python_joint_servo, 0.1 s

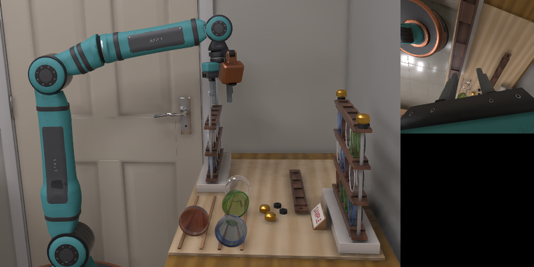R joints -19 -6 88 -2 97 68, 563 167 273, 3 -3 -100, 75 66 0, 43. Camera 1047 -1423 560, -32 92 -23, 95 33 -3
arm.servo_j([-0.337, -0.099, 1.528, -0.040, 1.690, 1.186])
arm.gripper.move(0.043)

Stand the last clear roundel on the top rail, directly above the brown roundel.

arm.servo_j([-0.192, -0.089, 1.506, -0.063, 1.621, 0.593])
